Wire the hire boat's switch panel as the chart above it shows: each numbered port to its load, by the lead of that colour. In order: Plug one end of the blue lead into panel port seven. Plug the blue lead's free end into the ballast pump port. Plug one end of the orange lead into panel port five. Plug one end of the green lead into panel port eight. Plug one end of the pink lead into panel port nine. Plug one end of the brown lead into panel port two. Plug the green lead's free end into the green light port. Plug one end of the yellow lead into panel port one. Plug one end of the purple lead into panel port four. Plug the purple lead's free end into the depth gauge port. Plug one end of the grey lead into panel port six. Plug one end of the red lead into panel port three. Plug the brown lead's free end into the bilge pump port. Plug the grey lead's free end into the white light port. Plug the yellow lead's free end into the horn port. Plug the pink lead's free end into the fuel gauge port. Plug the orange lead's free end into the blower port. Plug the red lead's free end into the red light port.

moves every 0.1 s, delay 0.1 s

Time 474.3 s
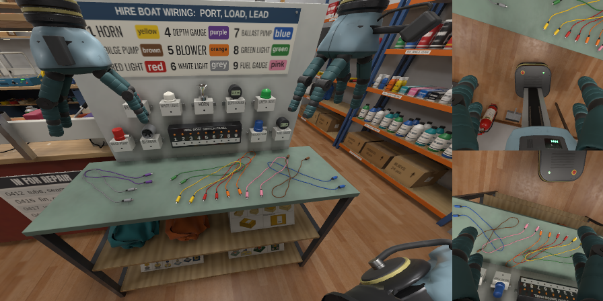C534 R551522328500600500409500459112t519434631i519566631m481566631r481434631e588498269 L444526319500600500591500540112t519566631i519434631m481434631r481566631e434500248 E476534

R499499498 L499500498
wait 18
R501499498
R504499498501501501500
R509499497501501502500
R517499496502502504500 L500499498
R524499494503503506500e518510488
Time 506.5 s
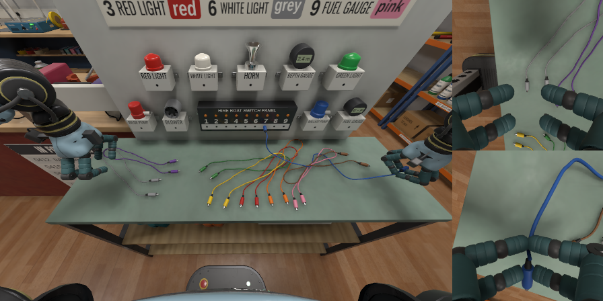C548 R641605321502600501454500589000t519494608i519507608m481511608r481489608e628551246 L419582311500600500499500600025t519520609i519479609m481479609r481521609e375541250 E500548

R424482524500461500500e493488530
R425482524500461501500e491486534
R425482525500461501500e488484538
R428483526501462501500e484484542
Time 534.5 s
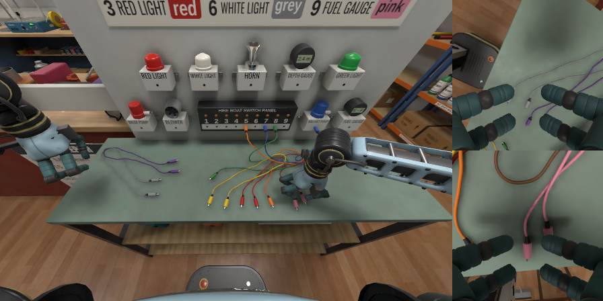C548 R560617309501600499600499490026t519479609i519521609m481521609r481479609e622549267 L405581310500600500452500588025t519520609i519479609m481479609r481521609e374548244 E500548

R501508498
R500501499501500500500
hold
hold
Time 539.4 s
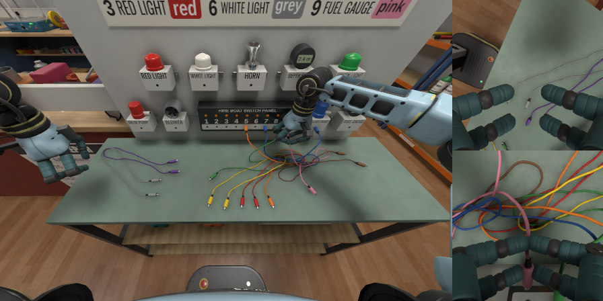C548 R558598352500600502400500499000t519494609i519507609m481511609r481489608e603540289 L405581309500600500452500588025t519520609i519479609m481479609r481521609e374549243 E500548

R500500500501500500500
hold
hold
hold
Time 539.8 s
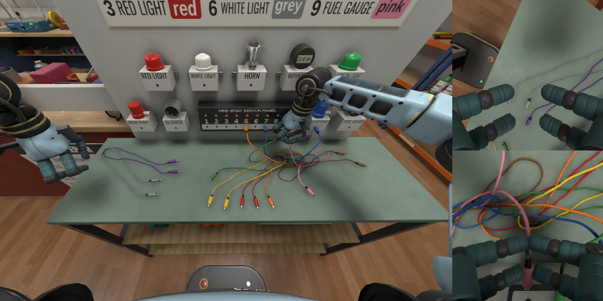C548 R558599353500600503400500499000t519494609i519507609m481511609r481489608e603540289 L405581309500600500452500588025t519520609i519479609m481479609r481521609e374549243 E500548

hold
R501499502
R501499507500499500500
R500499512500498500500
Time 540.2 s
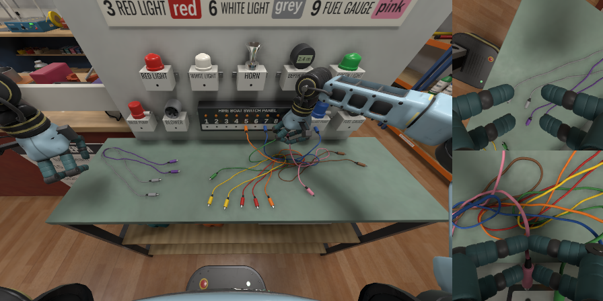C548 R558599353500600503400500499000t519494609i519507609m481511609r481489608e603540290 L405581309500600500452500588025t519520609i519479609m481479609r481521609e374549243 E500548

R500500514501497500500
R500500512
R500499509
hold
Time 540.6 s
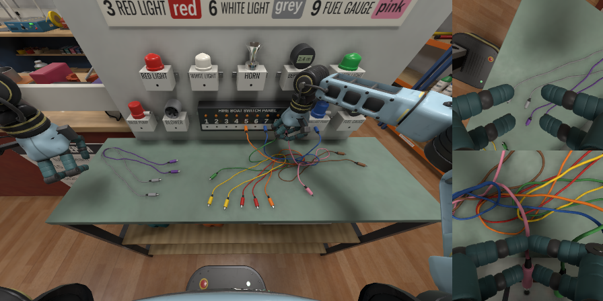C548 R558599357500600503400500496000t519494609i519506609m481511609r481489608e600541292 L405581309500600500452500588025t519520609i519479609m481479609r481521609e374549243 E500548

hold
R501500501
hold
hold
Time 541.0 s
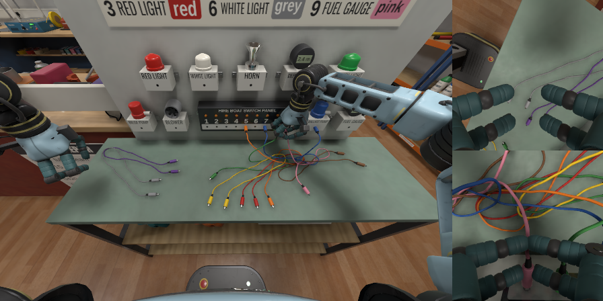C548 R558598359500600504400500496000t519494609i519506609m481511609r481489608e599541293 L405581309500600500452500588025t519520609i519479609m481479609r481521609e374549244 E500548

hold
Rt500509492i500486487m500486489r500514489
Rt500512490i500483483m500483485r500517485
R501500501r500518485
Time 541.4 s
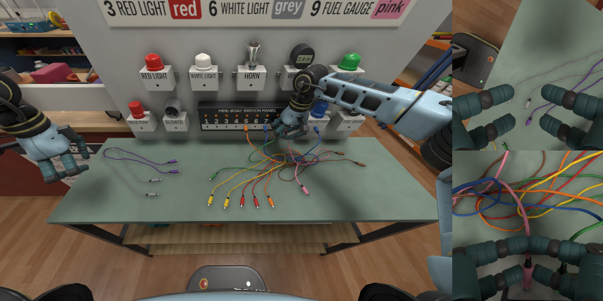C548 R558599359500600504400500496000t519494609i519506609m481511608r481489608e599541293 L405581310500600500452500588025t519520609i519479609m481479609r481521609e374548244 E500548

hold
R500500502i500482483
R500500502499500501500t500512489m500482484
R500500505
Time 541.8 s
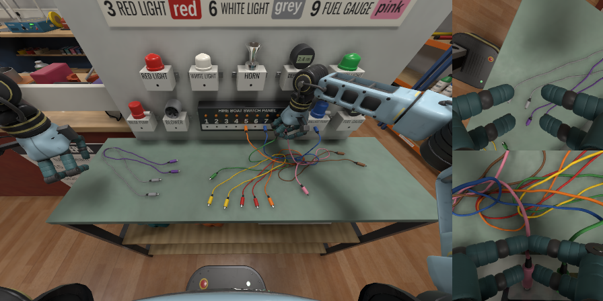C548 R558599360500600504400500496000t519495609i519506609m481511608r481489608e599541293 L405581310500600500452500588025t519520609i519479609m481479609r481521609e374548244 E500548

R501501507
R501501510
R501502513r500517485
R500502513
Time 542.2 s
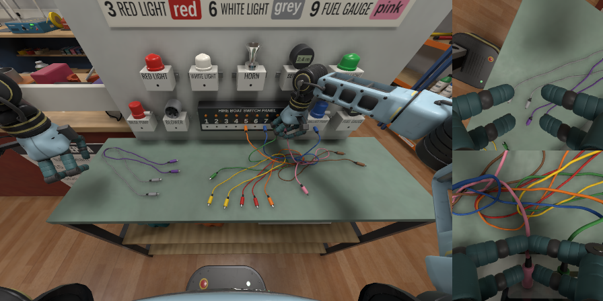C548 R558599361499600503400499496000t519495609i519506609m481511608r481489608e598541294 L405581310500600500452500588025t519520609i519479609m481479609r481521609e374548244 E500548

hold
R501502506
R501502502
R501501500
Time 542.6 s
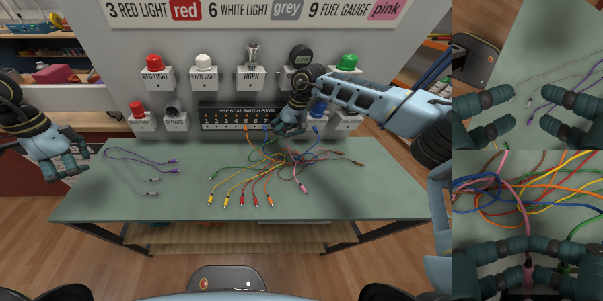C548 R558599363499600504400499496000t519495608i519506609m481511608r481489608e597542296 L405581310500600500452500588025t519520609i519479609m481479609r481521609e374548246 E500548

R500501497
hold
hold
hold
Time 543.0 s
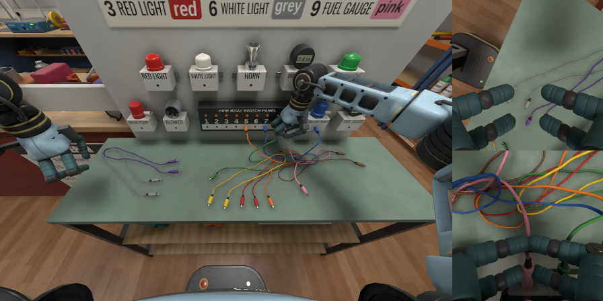C548 R558599361499600504400499496000t519495609i519506609m481511608r481489608e598541294 L405581310500600500452500588025t519520609i519479609m481479609r481521609e374548244 E500548

R500500499
hold
hold
hold
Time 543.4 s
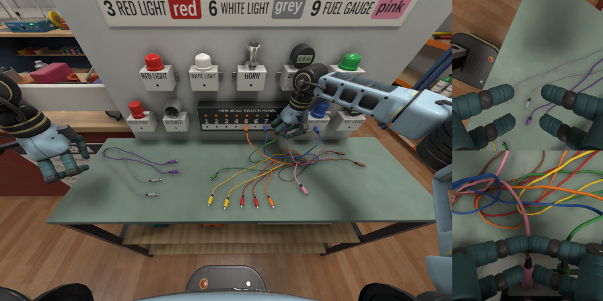C548 R558598361499600503400499496000t519495609i519506609m481511608r481489608e598541293 L405581309500600500452500588025t519520609i519479609m481479609r481521609e374548244 E500548

hold
hold
hold
R500500500t500509492i500486486m500485488r500514488
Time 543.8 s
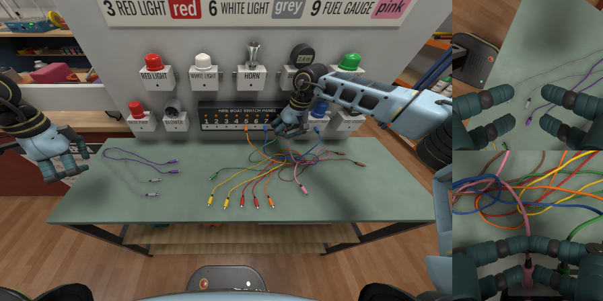C548 R558598361499600503400499496000t519495609i519506609m481511608r481489608e598541293 L405581309500600500452500588025t519520609i519479609m481479609r481521609e374549243 E500548

Rt500499497i500497494m500495495r500505495
R500500501t500490500i500509499m500504500r500495500
Rt500488501i500512501m500507501r500493501
R501499500t500489502i500512502m500507501r500493501
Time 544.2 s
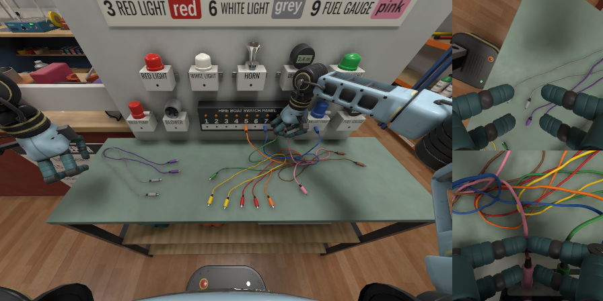C548 R558598361499600503400499496000t519492607i519507607m481512608r481488608e598541294 L405581309500600500452500588025t519520609i519479609m481479609r481521609e374549244 E500548

R501495497t500495501m500507502
R501489492500502499500i500503500
R502482481499510499500r500500501
R505478467499519499500m500499500r500501500e518487483
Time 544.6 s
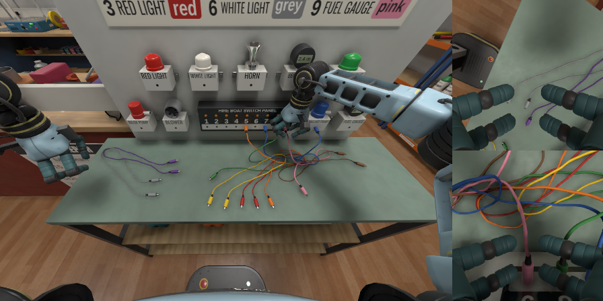C548 R558596360500600503400500497020t519482609i519518609m481520609r481481609e599540293 L405581309500600500452500588025t519520609i519479609m481479609r481521609e374549243 E500548

R511477452498532500500e529486472
R518480441496541501500
R531485442494540503500
R546492451492535506500
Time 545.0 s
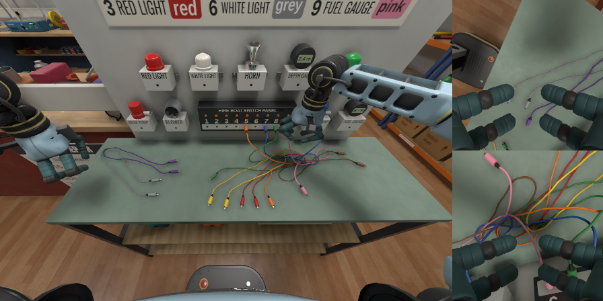C548 R561590347500600502404500527020t519482609i519518609m481519609r481482609e608536285 L405581309500600500452500588025t519520609i519479609m481479609r481521609e374549243 E500548

R561498466491531509500
R571501480491532511500
R576503492492534512500
R578504502493536513500
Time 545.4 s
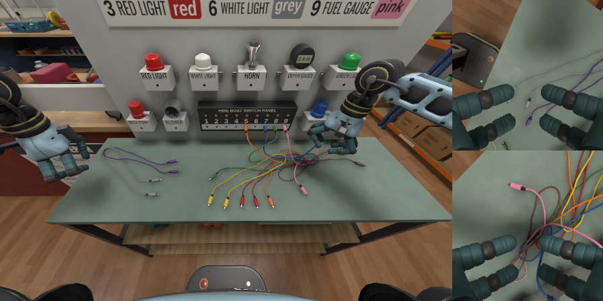C548 R582588334489599494425495566020t519482609i519518609m481518609r481482609e620540269 L405581309500600500452500588025t519520609i519479609m481479609r481521609e374549244 E500548

R576504516495537513500
R573506527497537513500
R564512535499534511500
R553523535500529508500
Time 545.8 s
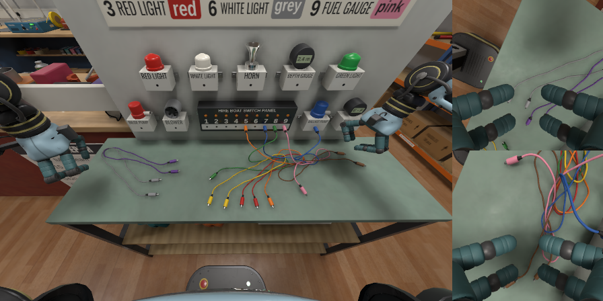C548 R603589338472596496456491589020t519482609i519518609m481518609r481482609e623544264 L405581310500600500452500588025t519520609i519479609m481479609r481521609e374549244 E500548

R535543526501521504500
R520560516501516502500e494515512
R509566512502520500500e499516504
R504561514502526499500
